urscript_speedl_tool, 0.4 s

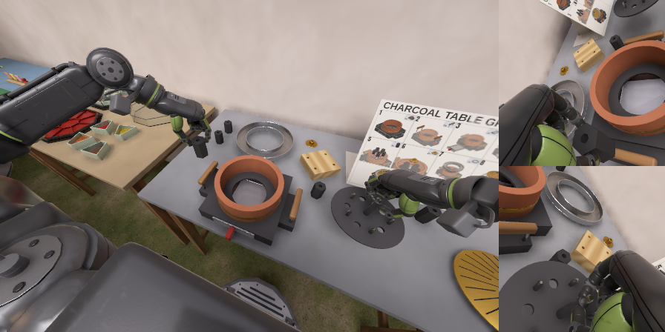R 310 368 203, -3 100 5, -33 -5 94, 2, tips 19 34 107, 18 56 109, 7 45 63, -10 42 56, -22 42 51. L -145 300 366, 6 100 2, -96 6 -27, 18, tips 15 -24 124, 16 -69 125, 6 -45 63, -10 -43 56, -22 -42 51. Base. Head 23 48. Camera 517, 0 74 67, 100 0 0

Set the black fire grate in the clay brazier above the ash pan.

speedl(in_tool([0.173, 0.138, -0.062, 0.01, 0.03, -0.31]), a=5) # right
rq_move(255) # right
set_thumb([0.000, 0.000, 0.000]) # right
set_index([0.000, 0.000, 0.000]) # right
set_middle([0.000, 0.000, 0.000]) # right
set_ring([0.000, 0.000, 0.000]) # right
set_little([0.000, 0.000, 0.000]) # right
speedl(in_tool([0.000, 0.001, 0.000, 0.00, 0.00, 0.00]), a=5) # left
rq_move(248) # left
set_thumb([0.000, 0.000, 0.000]) # left
set_index([0.000, 0.000, 0.000]) # left
set_middle([0.000, 0.000, 0.000]) # left
set_ring([0.000, 0.000, 0.000]) # left
set_little([0.000, 0.000, 0.000]) # left
set_base([0.000, 0.000, 0.000])
set_head([0.00, 0.00])
